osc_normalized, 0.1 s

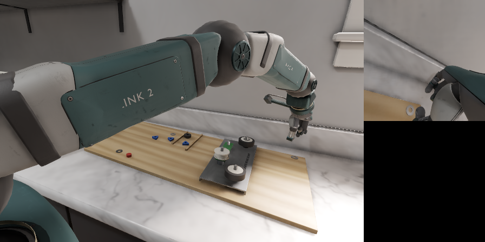R 826 -189 82, 0 0 -100, 97 -26 0, 21, tips 16 22 106, 17 72 107, 6 44 74. Base. Camera 83 -232 362, 76 55 -34, 59 -80 3

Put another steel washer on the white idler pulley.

[0.010, -0.023, -0.086, 0.000, -0.002, -0.006, 0.56, 0.000, 0.000, 0.000, 0.000, 0.000, 0.000, 0.000, 0.000, 0.000, 0.000, 0.000, 0.000]
